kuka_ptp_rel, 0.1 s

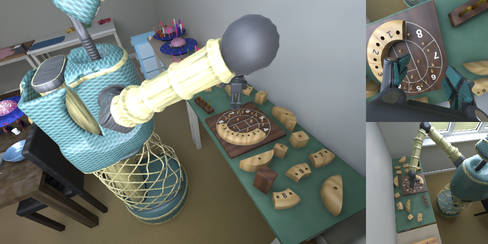R joints 130 34 40 119 -70 -56 -82, 640 -149 138, 1 -1 -100, 55 83 0, 84. Torso joints 580. Base. Camera 198 -810 803, 13 69 -71, 93 -33 -15

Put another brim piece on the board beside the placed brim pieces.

PTP_REL {A1 -0.14, A2 -2.70, A3 0.61, A4 -0.58, A5 1.49, A6 1.28, A7 5.56}
